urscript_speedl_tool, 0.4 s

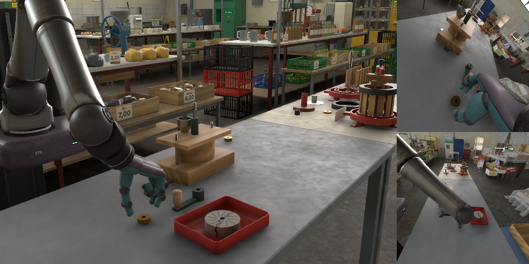R -126 402 810, 1 100 0, 72 -1 70, 50, tips 15 14 124, 24 79 125, 6 79 125, -10 40 66, -21 39 60. Base. Camera 446, 0 28 96, 100 1 0

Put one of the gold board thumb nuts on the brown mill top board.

speedl(in_tool([0.000, -0.001, 0.011, 0.00, 0.00, 0.00]), a=5)
rq_move(127)
set_thumb([0.000, 0.006, 0.000])
set_index([0.000, -0.007, 0.000])
set_middle([0.000, -0.008, 0.000])
set_ring([0.000, 0.000, 0.000])
set_little([0.000, 0.000, 0.000])
set_base([0.000, 0.000, 0.000])
